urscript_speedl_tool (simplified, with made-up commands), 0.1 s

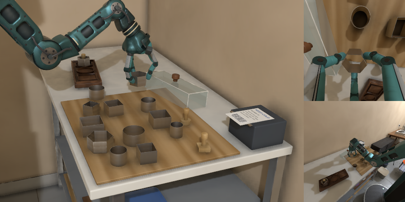R -39 450 1231, 4 100 5, -100 4 4, 52, tips 0 -34 152, 30 17 152, -29 17 152. Camera 541, 1 40 91, 100 -2 0

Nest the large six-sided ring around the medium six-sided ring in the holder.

speedl(in_tool([-0.099, 0.029, -0.076, -0.01, 0.00, -0.09]), a=5)
rq_move(191)
set_thumb([0.000, 0.000, 0.000])
set_index([0.000, 0.000, 0.000])
set_middle([0.000, 0.000, 0.000])
